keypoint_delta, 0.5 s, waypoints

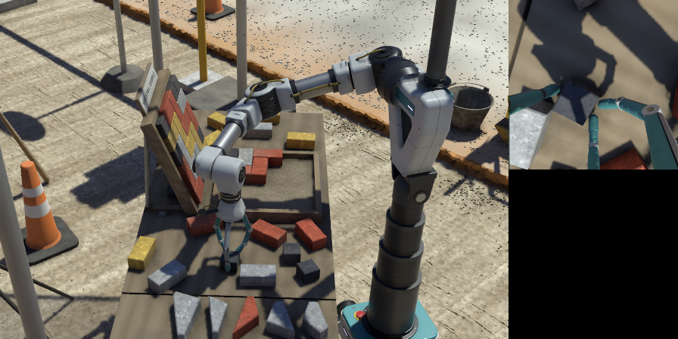R -63 1410 1573, 0 100 0, 15 0 99, 50, tips 0 -64 200, 13 8 200, -13 8 200. Base. Camera 2288, 0 58 82, 100 0 0

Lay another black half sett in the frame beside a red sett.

R500500500505500533495500467t500531498i480484493m519483492 B500500500
